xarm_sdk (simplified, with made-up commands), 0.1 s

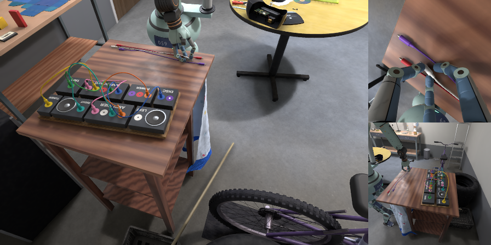R 309 202 889, -1 27 -96, 3 -96 -27, 20, tips 0 -19 147, 15 9 146, -16 9 146. Base. Camera 1146 456 1478, -60 -21 -77, -27 96 -5
arm.set_servo_cartesian([308.8, 201.8, 889.4, -164.2, 0.1, 1.8])
arm.set_gripper_position(122)
arm.move_thumb(0.0, -19.0, 146.9)
arm.move_index(15.2, 8.7, 146.3)
arm.move_middle(-15.9, 9.0, 146.2)
base.move(0.0, 0.0, 0.0)

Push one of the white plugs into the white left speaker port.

arm.set_servo_cartesian([309.0, 204.1, 887.4, -164.2, 0.4, 1.9])
arm.set_gripper_position(94)
arm.move_thumb(0.0, -18.0, 146.9)
arm.move_index(12.2, 6.7, 147.3)
arm.move_middle(-12.8, 7.0, 146.2)
base.move(-0.1, 0.0, 0.0)
